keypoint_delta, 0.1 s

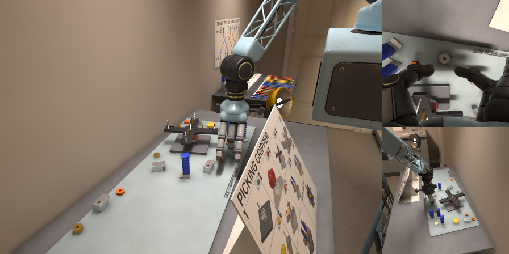R 140 439 774, -1 100 0, -28 0 -96, 41, tips 0 -35 159, 30 124 157, 0 29 160, -30 124 158. Camera 505, -2 43 90, 100 4 0

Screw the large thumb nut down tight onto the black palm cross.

R504513498497500496503500503t500500499i500499501m500496499r500500499
